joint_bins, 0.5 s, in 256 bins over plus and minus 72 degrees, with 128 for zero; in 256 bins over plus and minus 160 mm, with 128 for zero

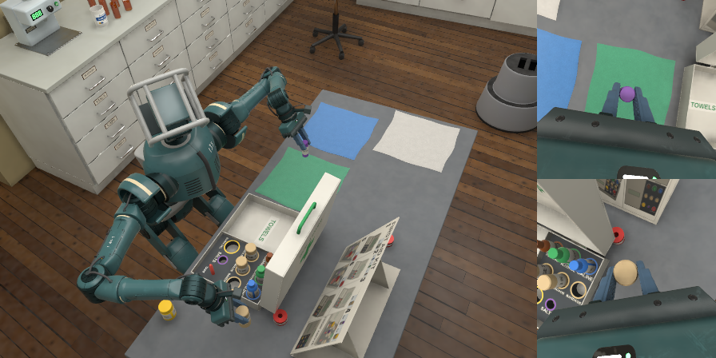R joints 101 70 -90 96 -76 71 -17, 523 -325 128, 37 35 -86, 69 -73 -1, 35. L joints 126 92 -93 142 -89 93 52, 337 330 166, 50 3 -86, 5 -100 -1, 23. Torso joints 253. Base. Camera 991 -715 1343, -42 52 -74, 82 56 -8

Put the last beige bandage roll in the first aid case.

128 139 135 158 139 134 118 0 128 128 128 128 128 128 128 42 128 128 128 128
